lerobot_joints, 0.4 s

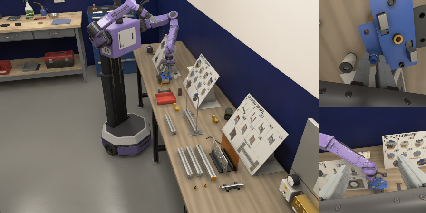R joints 130 39 101 116 86 69 18, 388 48 560, 47 67 -57, 82 -57 0, 94. L joints 111 44 46 117 73 67 -18, 423 185 82, 0 0 -100, -92 -40 0, 16. Torso joints 815. Base. Camera 1741 -1558 1138, -53 65 -54, 78 63 -2
{"right_j1.pos": 130.1, "right_j2.pos": 39.3, "right_j3.pos": 100.7, "right_j4.pos": 116.5, "right_j5.pos": 86.4, "right_j6.pos": 68.7, "right_j7.pos": 17.7, "right_grip.pos": 100, "left_j1.pos": 111.1, "left_j2.pos": 44.0, "left_j3.pos": 45.5, "left_j4.pos": 117.1, "left_j5.pos": 72.9, "left_j6.pos": 67.3, "left_j7.pos": -18.2, "left_grip.pos": 17, "t1.pos": 814.9, "forward.pos": 0.0, "left.pos": 0.0, "turn_left.pos": 0.0}

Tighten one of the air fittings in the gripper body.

{"right_j1.pos": 130.1, "right_j2.pos": 39.2, "right_j3.pos": 100.7, "right_j4.pos": 116.4, "right_j5.pos": 86.4, "right_j6.pos": 68.7, "right_j7.pos": 17.7, "right_grip.pos": 100, "left_j1.pos": 114.4, "left_j2.pos": 40.2, "left_j3.pos": 41.5, "left_j4.pos": 115.2, "left_j5.pos": 77.9, "left_j6.pos": 63.1, "left_j7.pos": -84.6, "left_grip.pos": 0, "t1.pos": 814.8, "forward.pos": -0.1, "left.pos": 0.0, "turn_left.pos": 0.0}
